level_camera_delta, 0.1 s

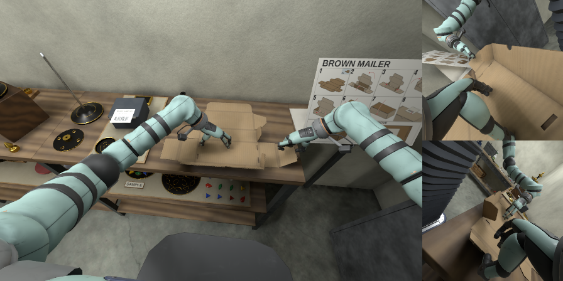R 271 539 351, -7 100 1, -99 -7 8, 23, tips 14 15 89, 13 66 91, 5 37 62. L 11 566 398, 3 100 1, -100 3 9, 81, tips 13 9 103, 18 -90 104, 3 -89 105. Base. Head 6 50. Camera 579, -1 80 60, 100 1 0

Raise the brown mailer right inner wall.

R508511500501500517497t500503499i500500500m500500500 L496514499499501503490t501497501i500499500m502512503 B500500500
